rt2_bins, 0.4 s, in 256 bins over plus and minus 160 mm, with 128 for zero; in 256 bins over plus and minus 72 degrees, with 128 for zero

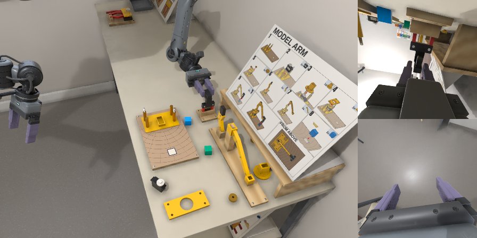R 224 -237 104, 27 -42 -87, -83 -55 0, 94. L 227 433 110, 100 0 1, 0 100 -1, 29. Base. Camera 971 68 793, -66 22 -71, 31 95 1

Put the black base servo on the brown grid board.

0 128 128 128 128 128 128 0 118 128 128 128 128 128 177 128 128 128
